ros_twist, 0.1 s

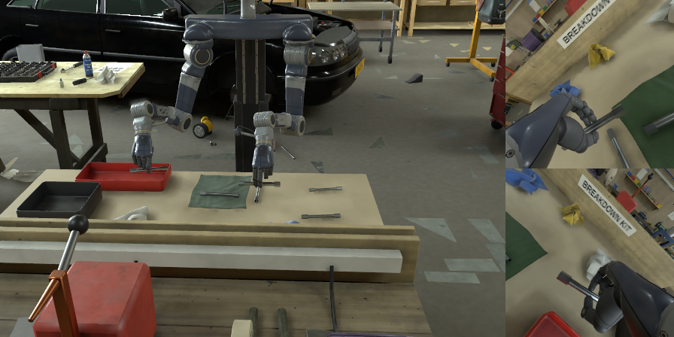R 488 -357 933, 0 0 -100, 99 17 0, 3, tips 17 33 107, 18 58 108, 6 45 63, -10 43 56, -22 42 51. L 512 61 905, 0 0 -100, -100 3 0, 15, tips 14 -30 124, 23 -60 125, 6 -60 126, -10 -43 56, -22 -42 51. Base. Camera 2168 138 1744, -90 -5 -43, -5 100 -1

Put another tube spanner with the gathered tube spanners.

right_twist: {linear: {x: 0.000, y: 0.000, z: 0.000}, angular: {x: 0.00, y: 0.00, z: 0.00}}
right_gripper: {position: 0.000}
right_thumb: {thumb_x: 0.000, thumb_y: 0.000, thumb_z: 0.000}
right_index: {index_x: 0.000, index_y: 0.000, index_z: 0.000}
right_middle: {middle_x: 0.000, middle_y: 0.000, middle_z: 0.000}
right_ring: {ring_x: 0.000, ring_y: 0.000, ring_z: 0.000}
right_little: {little_x: 0.000, little_y: 0.000, little_z: 0.000}
left_twist: {linear: {x: -0.076, y: -0.152, z: 0.001}, angular: {x: 0.00, y: 0.00, z: 0.00}}
left_gripper: {position: 0.000}
left_thumb: {thumb_x: 0.000, thumb_y: 0.000, thumb_z: 0.000}
left_index: {index_x: 0.000, index_y: 0.000, index_z: 0.000}
left_middle: {middle_x: 0.000, middle_y: 0.000, middle_z: 0.000}
left_ring: {ring_x: 0.000, ring_y: 0.000, ring_z: 0.000}
left_little: {little_x: 0.000, little_y: 0.000, little_z: 0.000}
cmd_vel: {linear: {x: 0.000, y: 0.000}, angular: {z: 0.00}}
